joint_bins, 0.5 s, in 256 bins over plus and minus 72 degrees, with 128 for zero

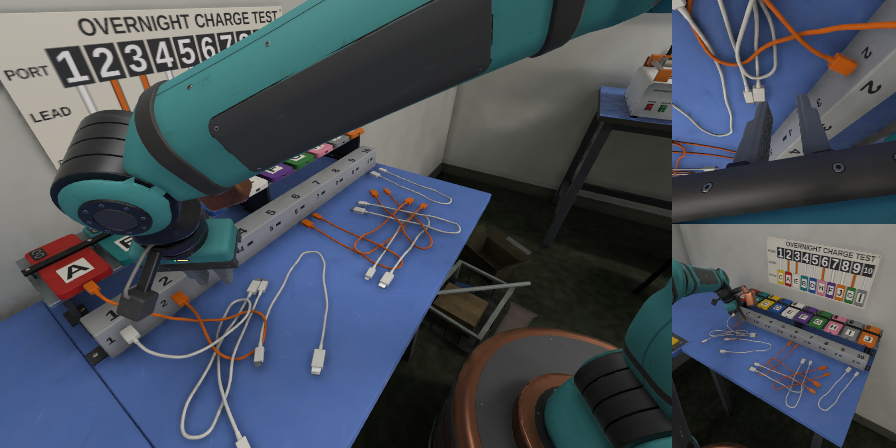R joints -1 8 106 -24 65 95, 725 -77 80, 5 -37 -93, 99 11 1, 25. Camera 526 227 403, 4 -80 -59, -100 -4 -2

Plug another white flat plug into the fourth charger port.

130 129 131 128 129 140 58
